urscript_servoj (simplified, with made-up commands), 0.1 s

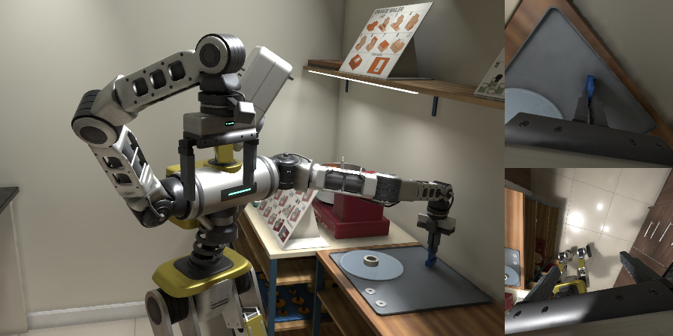R joints -22 147 46 70 -42 112 -156, 402 -279 517, 0 0 -100, 0 -100 0, 110. L joints 84 36 105 51 87 77 8, 312 695 71, 1 1 -100, 100 9 1, 5. Torso joints 416. Base. Camera 968 -705 749, -72 63 -27, 65 76 2
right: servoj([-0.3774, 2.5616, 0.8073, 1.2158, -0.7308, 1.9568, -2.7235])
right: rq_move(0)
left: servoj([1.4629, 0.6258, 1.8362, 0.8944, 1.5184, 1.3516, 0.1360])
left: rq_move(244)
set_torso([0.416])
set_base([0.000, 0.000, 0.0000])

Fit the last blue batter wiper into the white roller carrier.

right: servoj([-0.3775, 2.5608, 0.8070, 1.2157, -0.7312, 1.9566, -2.7242])
left: servoj([1.5532, 0.5362, 1.7694, 1.0612, 1.4902, 1.3935, 0.0968])
left: rq_move(255)
set_base([0.000, 0.000, -0.0001])
